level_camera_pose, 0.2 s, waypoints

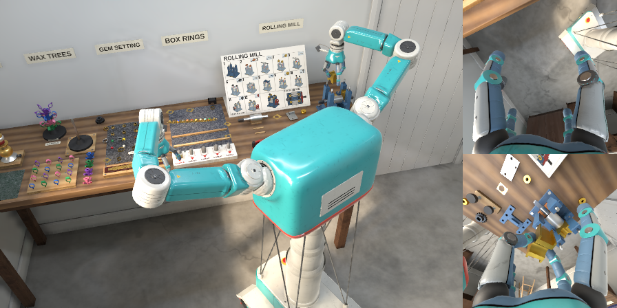R 411 1017 1642, -1 100 -1, 99 1 13, 23, tips 0 -17 122, 76 0 122, 0 19 123, -75 0 122. L -304 1025 1088, -1 100 0, 82 0 58, 126, tips 0 73 123, 73 0 123, 0 -73 123, -73 0 123. Base. Camera 1252, -3 67 74, 100 5 0
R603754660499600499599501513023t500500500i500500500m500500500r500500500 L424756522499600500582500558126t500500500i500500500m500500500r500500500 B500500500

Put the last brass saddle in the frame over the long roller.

R603759665499600499599501488008t500515491m500477486r499500500
